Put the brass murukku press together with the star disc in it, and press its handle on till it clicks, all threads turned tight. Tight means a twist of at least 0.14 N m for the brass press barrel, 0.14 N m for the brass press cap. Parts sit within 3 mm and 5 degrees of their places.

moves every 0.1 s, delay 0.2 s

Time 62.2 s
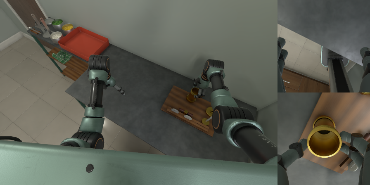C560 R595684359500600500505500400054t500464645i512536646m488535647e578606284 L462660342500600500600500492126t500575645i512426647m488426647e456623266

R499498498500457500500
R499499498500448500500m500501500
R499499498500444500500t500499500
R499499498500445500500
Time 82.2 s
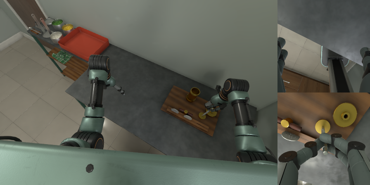C560 R608679327500600500600500498000t500492645i512501644m488510647e594619249 L462660343500600500600500492126t500575645i512426647m488426647e456623266

R494470511500477500500m500485494
R493467514500473500500
R492467515500470500500
R492466516500468500500
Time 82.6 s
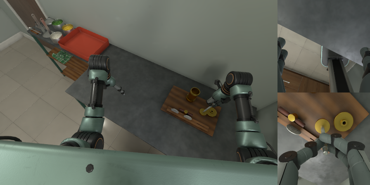C560 R606671330500600500598500518000t500492645i512501644m488510647e594618253 L462660343500600500600500492126t500575645i512426647m488426647e456623266

R491467518500466500500
R490472521500465500500
R489477523500464500500
R488483525500465500500
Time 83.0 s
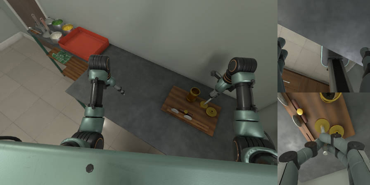C560 R603657338500600500578500563000t500492645i512501644m488510647e592615261 L462660343500600500600500492126t500575645i512426647m488426647e456623266

R488488525500468500500
R488494525500470500500
R489497523501474500500
R490499520501479500500
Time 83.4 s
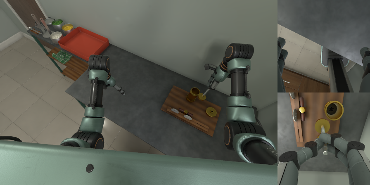C560 R599650347500600500543500590000t500492645i512501644m488510647e587611273 L462660342500600500600500492126t500575645i512426647m488426647e456623266

R492499516500483500500
R494500512500487500500i500496498m500484493
R496499507501491500500
R497498503501495500500
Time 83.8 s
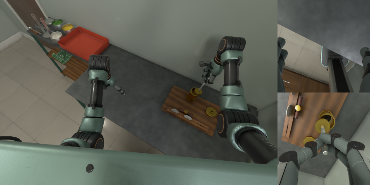C560 R595650357500600500509500600000t500492645i512501644m488510647e582607281 L462660342500600500600500492126t500575645i512426647m488426647e456623266

hold
hold
hold
R500500499
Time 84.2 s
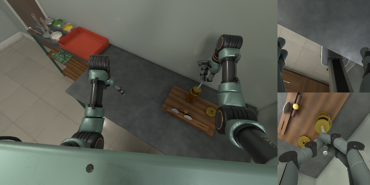C560 R594650360500600500498500600000t500492645i512500644m488510647e581606283 L462660342500600500600500492126t500575645i512426647m488426647e456623266

R500502499
R499503499
R499502499
R499502499
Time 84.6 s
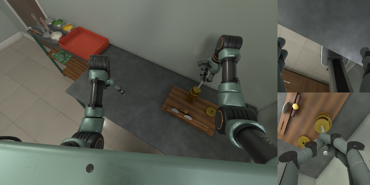C560 R594651360500600500498500600000t500492645i512500644m488510647e581606283 L462660342500600500600500492126t500575645i512426647m488426647e456623266

R499502499
R499505499
R499507499
hold
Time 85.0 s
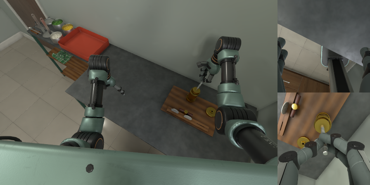C560 R594652360500600500498500600000t500492645i512500644m488510647e580606283 L462660342500600500600500492126t500575645i512426647m488426647e456623266

R499500499
hold
hold
R499507498
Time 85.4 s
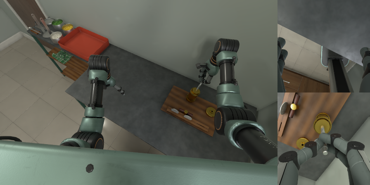C560 R594655361500600500498500600000t500492645i512500644m488510647e580607282 L462660342500600500600500492126t500575645i512426647m488426647e456623266

R499517498
R499527497
R499531497
R498533496
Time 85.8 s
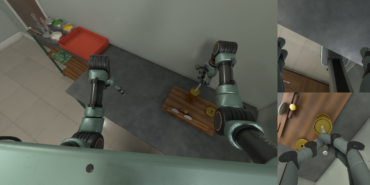C560 R594659360500600500498500600000t500492645i512500644m488510647e580607282 L462660342500600500600500492126t500575645i512426647m488426647e456623266

R498532497
R498526497
R498518497m500484492
R498509498
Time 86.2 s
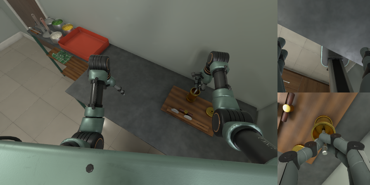C560 R593673360500600500498500600000t500492645i512500644m488510647e578608281 L462660342500600500600500492126t500575645i512426647m488426647e456623266

hold
hold
hold
R500498499500499500500t500506498i500498500m500492497
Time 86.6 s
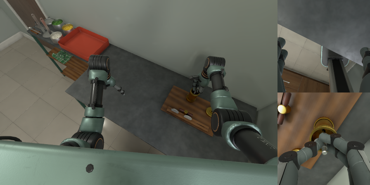C560 R593679359500600500498500600000t500491645i512500643m488509647e578608282 L462660342500600500600500492126t500575645i512426647m488426647e456623266

Rt500499500i500499500m500499500
R500498499500499499500t500499500i500502500m500501500
R499497498500498499500t500498500i500503500m500503500
R499491498500496500500t500497500i500505500m500504500
R500483499500494500500t500492499i500511501m500508499
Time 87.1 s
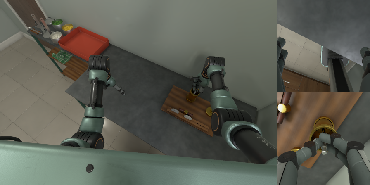C560 R593679360500600500497500600000t500489646i512501644m488511648e578608282 L462660342500600500600500492126t500575645i512426647m488426647e456623266

R500478499500492500500t500485499i500518502m500511499
R499478498500492500500t500488499i500516502
R499486498500495500500t500494500i500512502
Rm500502500
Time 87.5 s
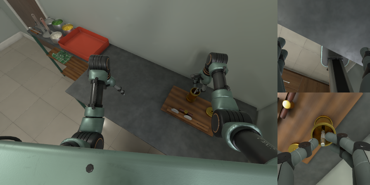C560 R593672360500600500487500599020t500479645i512514645m488519647e578608281 L462660342500600500600500492126t500575645i512426647m488426647e456623266

R500498499
hold
Ri500501500
hold
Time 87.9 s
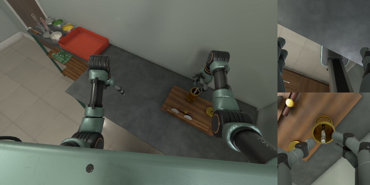C560 R593670359500600500484500599029t500476645i512522647m488523647e578609281 L462660342500600500600500492126t500575645i512426647m488426647e456623266

R501497497500497500500t500491500i500509500m500509500
R503494495500494500500t500483500i500518500m500517500
R509493491500489500500t500476500i500525500m500524500
R516495485500484500500m500519500
R524498479500479500500t500489500
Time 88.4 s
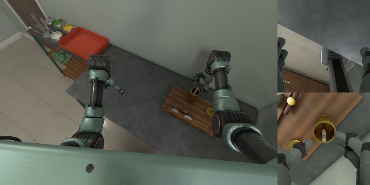C560 R593669359500600500481500598037t500472645i512526647m488527647e579609280 L462660342500600500600500492126t500575645i512426647m488426647e456623266

R529501473500474500500
R531506471500471500500
R530513473500470500500
R526521477500471500500
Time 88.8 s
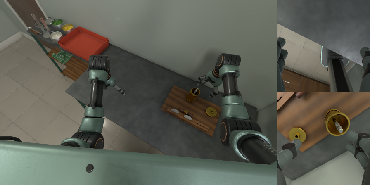C560 R603668351500600500453500588080t500451646i512548647m488548647e586612273 L462660342500600500600500492126t500575645i512426647m488426647e456623266

R522529480500471500500
R520534481500471500500
R518535483500472500500
R517534484500473500500
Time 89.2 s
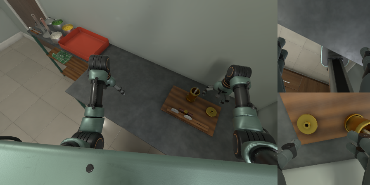C560 R614677341500600500420500560081t500450646i512549647m488548647e594613264 L462660343500600500600500492126t500575645i512426647m488426647e456623266

R513529487500477500500
R510522490500482499500
R507515492501487499500
R504508495501492500500
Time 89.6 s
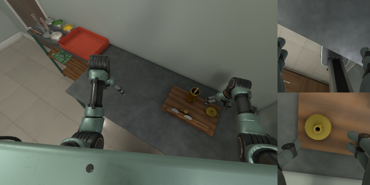C560 R621691335499600500404499527081t500450646i512549647m488548647e596613262 L462660343500600500600500492126t500575645i512426647m488426647e456623266

R501503497500497500500
R500499499
hold
hold
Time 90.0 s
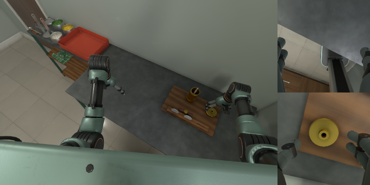C560 R624696333500600500401500514081t500450646i512549647m488548647e596613262 L462660343500600500600500492126t500575645i512426647m488426647e456623266

R499506499t500507500i500495500m500495500
R499514499
R498519499i500495500
R498521500t500502500i500495500m500495500
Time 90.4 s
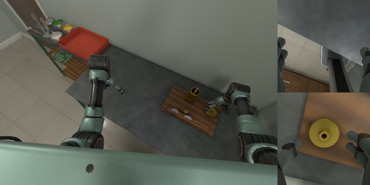C560 R624698333500600500401500514076t500453646i512547647m488547647e596613263 L462660343500600500600500492126t500575645i512426647m488426647e456623266

R499517500t500504500i500495500m500495500
R499511499t500504500i500495500m500495500
R499505498t500504500i500495500m500495500
R499501498t500499500i500499500m500499500
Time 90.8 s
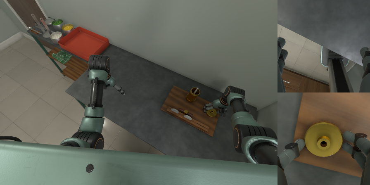C560 R624706333500600500401500514067t500457646i512542647m488542647e594611269 L462660343500600500600500492126t500575645i512426647m488426647e456623266

Rt500512498i500491499m500491499
Rt500525495i500482497m500482497
Rt500535490i500474495m500474495
hold
R499498499t500534490i500472494m500473494
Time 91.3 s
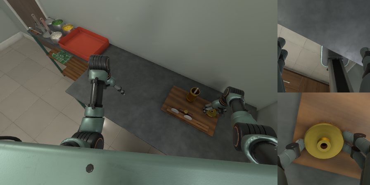C560 R624707333500600500401500514062t500460645i512539646m488539647e593610270 L462660343500600500600500492126t500575645i512426647m488426647e456623266

R498492499
R498485500500497500500
R495476503500491500500
R491468507500485500500
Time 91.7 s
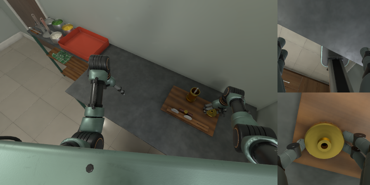C560 R623706333500600500401500514061t500461645i512539646m488539646e593611269 L462660342500600500600500492126t500575645i512426647m488426647e456623266

R487459511501478500500
R484453513501473500500
R482451514500470500500
R482450515500469500500
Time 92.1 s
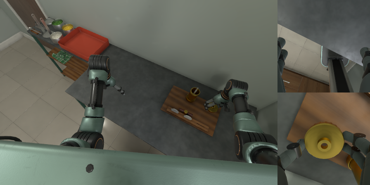C560 R620692337500600501401500488061t500461645i512539646m488539646e594613264 L462660343500600500600500492126t500575645i512426647m488426647e456623266

R480453517500469500500
R477459519500469500500
R471471525500469500500
R468483528500470500500
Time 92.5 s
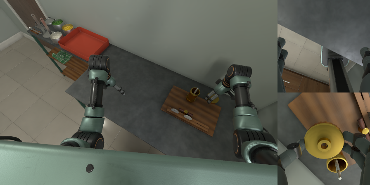C560 R613675343500600500413500451061t500461645i512539646m488539646e593613265 L462660343500600500600500492126t500575645i512426647m488426647e456623266

R468494527500473500500
R472500523500478500500
R479503517500484500500
R486502511500489500500
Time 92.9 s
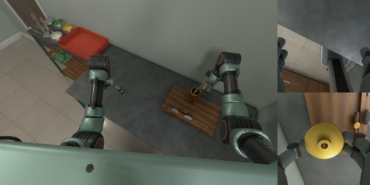C560 R600667355500600500445500417061t500461645i512539646m488539646e585610275 L462660342500600500600500492126t500575645i512426647m488426647e456623266

R493501505501494499500
hold
hold
hold
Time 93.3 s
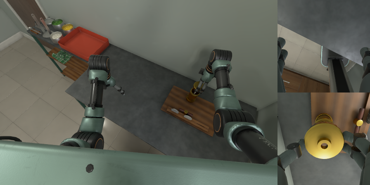C560 R594669360500600500457500410061t500461645i512539646m488539646e579608281 L462660342500600500600500492126t500575645i512426647m488426647e456623266

R500503499
R500508499
R499510498
R499509498
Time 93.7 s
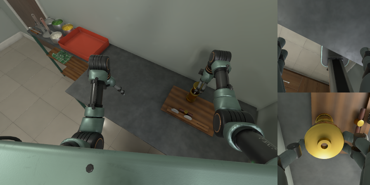C560 R595670360500600500457500410061t500461645i512539646m488539646e579608281 L462660342500600500600500492126t500575645i512426647m488426647e456623266

R499509498
R499506499
R499503499
hold
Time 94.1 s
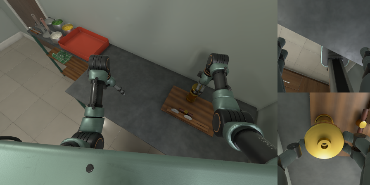C560 R594675360500600500457500410061t500461645i512539646m488539646e579608281 L462660342500600500600500492126t500575645i512426647m488426647e456623266

R500498499
hold
R500499499
R499506499
R499512499
R499514499
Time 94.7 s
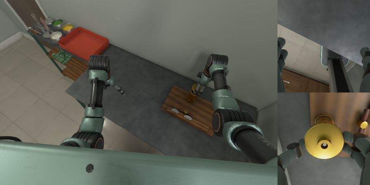C560 R595676360500600500457500410061t500461645i512539646m488539646e579608281 L462660342500600500600500492126t500575645i512426647m488426647e456623266

R499511499500500500500
R499508499
R499505499
R500502499
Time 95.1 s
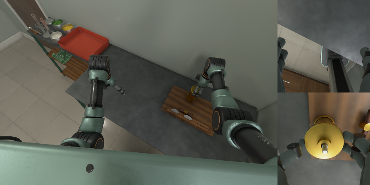C560 R595681360500600500457500410061t500461645i512539646m488539646e578607283 L462660342500600500600500492126t500575645i512426647m488426647e456623266

hold
hold
hold
R500502499500512500500
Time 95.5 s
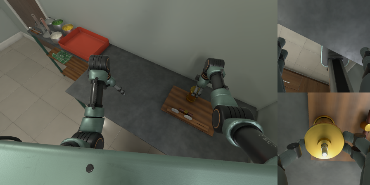C560 R595682360500600500457500410061t500461645i512539646m488539646e579606284 L462660343500600500600500492126t500575645i512426647m488426647e456623267

R500502499500525500500
R500502499500540500500
R500502498501551500500
R500502498501556500500
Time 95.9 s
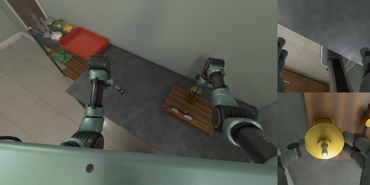C560 R595682360500600500443500418060t500461645i512539646m488539646e579606285 L462660343500600500600500492126t500575645i512426647m488426647e456623267

R500502498500557500500
R500502498500559500500
R500502498500558500500
R500502498500558500500
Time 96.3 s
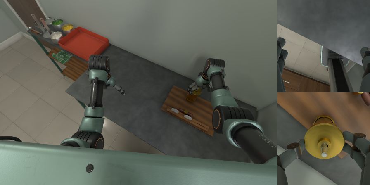C560 R595683360500600500402500481060t500461645i512539646m488539646e579606284 L462660343500600500600500492126t500575645i512426647m488426647e456623267

R500502498499558500500
R499502498499559500500
R499502498500557500500
R499502498500558500500
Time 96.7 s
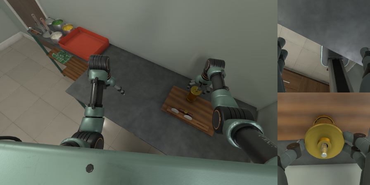C560 R595683360500600500420500560060t500461645i512539646m488539646e579606284 L462660343500600500600500492126t500575645i512426647m488426647e456623267

R499502498500559500500
R499502498499558500500
R499502499499558500500
R499502499500558500500
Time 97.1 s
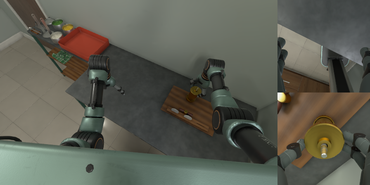C560 R595683360500600501489499599060t500461645i512539646m488538646e579607284 L462660343500600500600500492126t500575645i512426647m488426647e456623267

R499502499500559500500
R499502498500559500500
R499502499500559500500
R499502499500558500500
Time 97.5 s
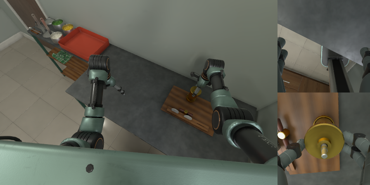C560 R595683360500600500565500576060t500461645i512539646m488538646e579607284 L462660343500600500600500492126t500575645i512426647m488426647e456623267

R499502499500559501500
R499502499500559501500
R499502499500558500500
R499502499499559500500
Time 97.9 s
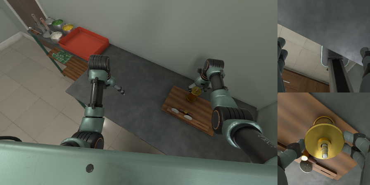C560 R595683360500600500600500503060t500461645i512539646m488539646e578607284 L462660343500600500600500492126t500575645i512426647m488426647e456623267

R499502499500558501500
R500502499500558501500
R500502499500557500500
R500502499500547500500
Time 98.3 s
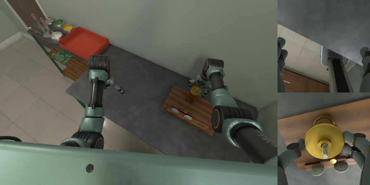C560 R594683360500600500570500428060t500461645i512539646m488539646e578606284 L462660343500600500600500492126t500575645i512426647m488426647e456623266

R500502499500535500500
R500502499500519500500
hold
hold
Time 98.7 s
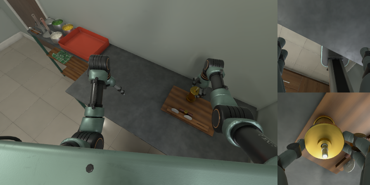C560 R595683360500600500510500401060t500461645i512539646m488539646e578606285 L462660343500600500600500492126t500575645i512426647m488426647e456623266

hold
R500500499t500518497i500486498m500486498
R500498499t500499500i500499500m500499500
Rt500499500i500501500m500501500
R500498498501496500500t500497500i500502500m500502500
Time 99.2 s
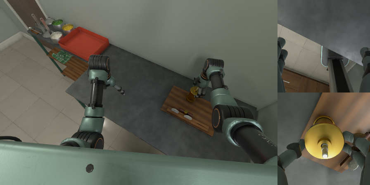C560 R595683360500600500504500400061t500461645i512539646m488539646e578606285 L462660343500600500600500492126t500575645i512426647m488426647e456623267

R500498498501483500500i500502500m500502500
R500499498500469500500
R499499498500457500500i500501500
R499499499500449500500
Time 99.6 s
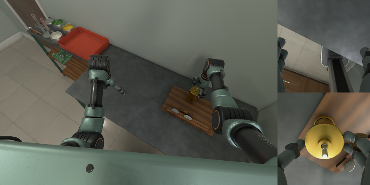C560 R595683360500600500520500402067t500458645i512542646m488542646e578607283 L462660342500600500600500492126t500575645i512426647m488426647e456623266

R499499498500445500500
R499499498500444500500
R499499498500444500500t500499500
R499499498500443500500
